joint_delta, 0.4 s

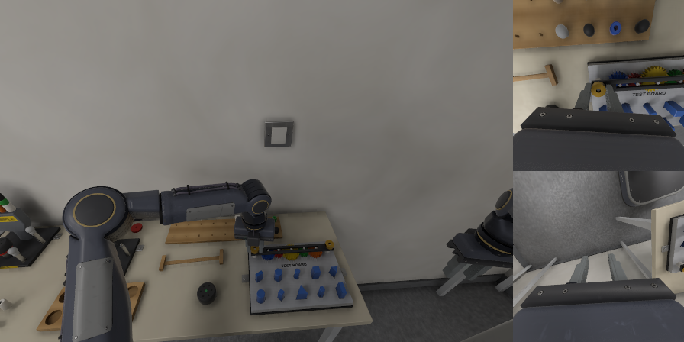R joints 1 2 -50 97 -12 67 -34, 268 -527 152, 0 0 -100, 21 98 0, 37. L joints -2 57 54 91 -59 78 -117, 436 -40 70, 0 0 -100, -18 -98 0, 27. Torso joints 410. Base. Camera 59 -10 658, 79 -7 -60, -9 -100 0

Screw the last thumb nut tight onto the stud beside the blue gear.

L460465423497558459939510 B500500500
